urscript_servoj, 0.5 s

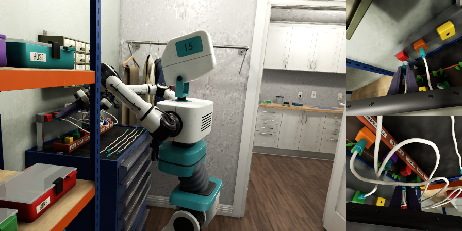R joints 109 15 -101 75 -66 45 -6, 601 100 120, 33 62 -71, -88 47 0, 12. L joints 131 19 -126 91 -103 88 -116, 615 254 169, 56 59 -58, 24 -79 -57, 12. Torso joints 337. Base. Camera -364 1088 427, 39 -90 -18, -91 -41 6
servoj([1.9103, 0.2692, -1.7649, 1.3103, -1.1574, 0.7793, -0.1037]) # right
rq_move(232) # right
servoj([2.2951, 0.3243, -2.2075, 1.5821, -1.7994, 1.5352, -2.0175]) # left
rq_move(232) # left
set_torso([0.337])
set_base([0.000, 0.000, 0.0000])

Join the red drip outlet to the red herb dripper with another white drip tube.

servoj([1.9015, 0.2718, -1.7702, 1.3165, -1.1650, 0.7687, -0.1021]) # right
rq_move(255) # right
servoj([2.2881, 0.3222, -2.2116, 1.5660, -1.8047, 1.5267, -2.0251]) # left
rq_move(254) # left
